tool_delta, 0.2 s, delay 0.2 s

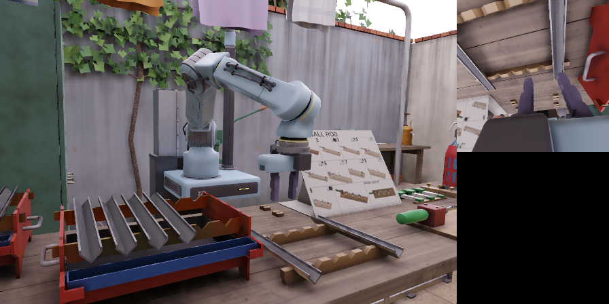R 139 158 655, -2 100 2, -89 0 -46, 36. Camera 295, 0 10 99, 100 -2 0

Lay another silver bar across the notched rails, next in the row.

R516400522500502500500
